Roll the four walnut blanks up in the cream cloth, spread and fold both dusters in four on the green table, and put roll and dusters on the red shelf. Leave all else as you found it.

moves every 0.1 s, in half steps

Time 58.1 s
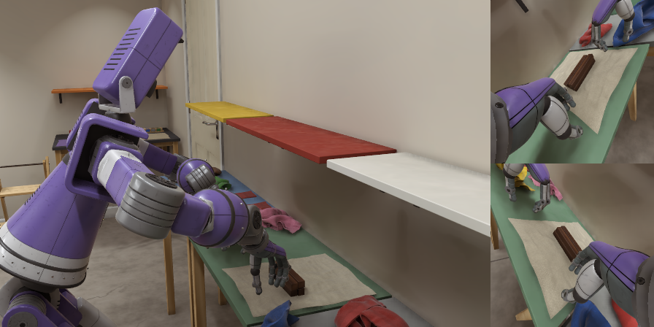C512 R508637520500600499563501578041t515518624i521575625m504575625r488576621e457560443 L488636575497600501403497524042t515481624i521425625m504425625r487425622e442595653

R493522484502492498500 L507522463499508496500
R494524491 L505526472499506496500
R497524495500498500500 L501528484498504498500
R498522500 L501528494
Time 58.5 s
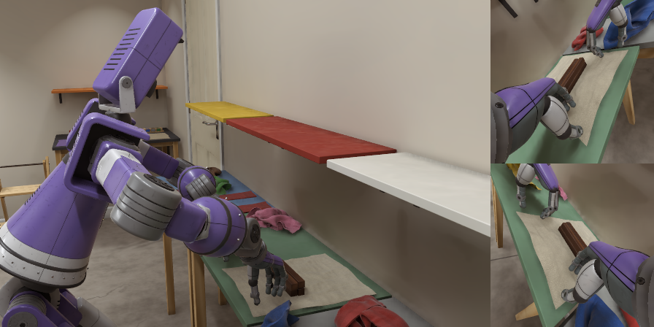C512 R507642517501600500560500580041t515518624i521575625m504575625r488576621e456560443 L489641569500600500404500528042t515481624i521425625m504425625r487425622e443598649

R500518500 L500524498
R500514500 L500520500
R500508500
L500502500
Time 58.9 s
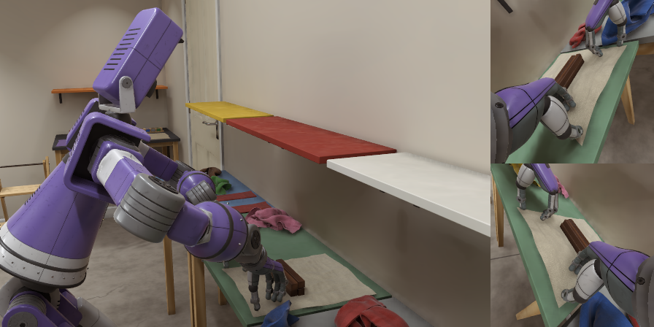C512 R507645517500600500560500580041t515518624i521575625m504575625r488576621e457561443 L489645569500600500404500528042t515481624i521425625m504425625r487425622e442599648

hold
hold
R500504500 L500506500
R500510502 L500512500
R500514502 L502514500
